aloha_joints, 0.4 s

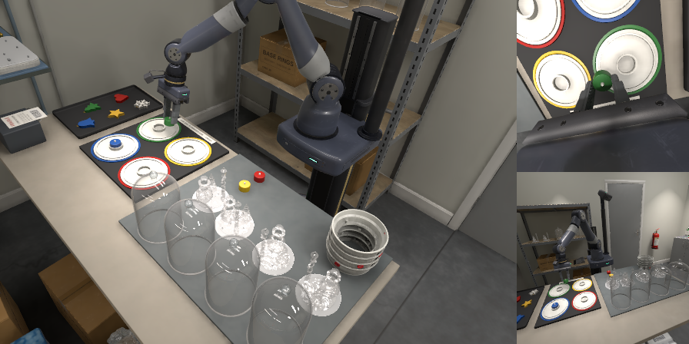R joints 44 41 83 13 47 -52, 454 -329 83, 22 1 -98, 0 -100 -1, 33. Torso joints 518. Base. Camera 1031 569 763, -58 -49 -65, -69 72 8
[0.765, 0.719, 1.455, 0.219, 0.820, -0.904, 0.30, 0.518, 0.000, 0.000, 0.000]

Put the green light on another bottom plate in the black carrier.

[0.834, 0.848, 1.310, 0.253, 0.822, -0.995, 0.00, 0.518, 0.000, 0.000, 0.000]
